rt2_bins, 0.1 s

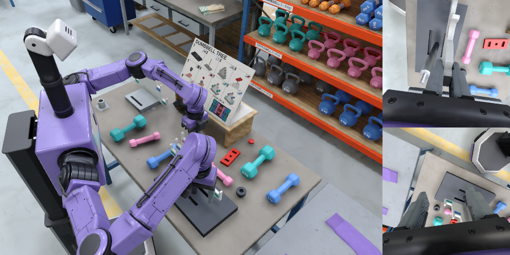R 410 -390 401, 0 0 -100, -84 54 0, 66. L 496 -85 325, -1 0 -100, 93 38 -1, 16. Base. Camera 243 -871 1181, 21 69 -70, 95 -30 -1

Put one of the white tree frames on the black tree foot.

0 128 128 128 128 128 128 76 130 121 120 128 128 128 253 128 128 128
